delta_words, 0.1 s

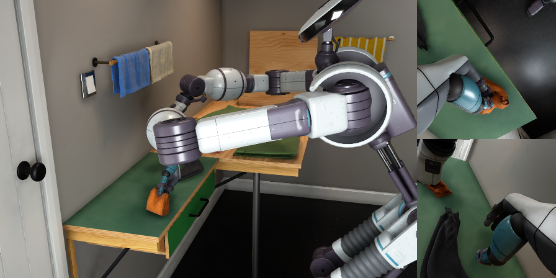R -163 590 1779, 0 100 1, -88 1 -48, 61, tips 21 17 153, 30 99 154, 6 98 154. L -172 659 1439, -29 47 -83, -15 -88 -45, 0, tips 21 -46 154, 30 -64 155, 5 -60 153. Base. Camera 1491, -1 31 95, 100 2 0

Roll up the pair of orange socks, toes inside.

R right 0 open 1t500500500i500499500m500500500 L away 1 tipaway 0t505461482i499526488m501508496 B500500500
